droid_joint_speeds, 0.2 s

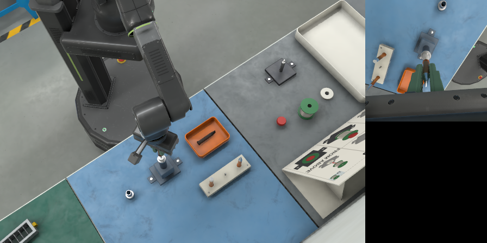R joints 57 44 68 0 67 -130, 318 -523 198, 0 0 -100, -95 30 0, 11. Torso joints 486. Camera 497 -907 1312, -10 39 -91, 99 15 -5

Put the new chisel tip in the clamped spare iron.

[0.00, 0.07, 0.04, 0.00, -0.11, 0.00, 1.00, 0.000]
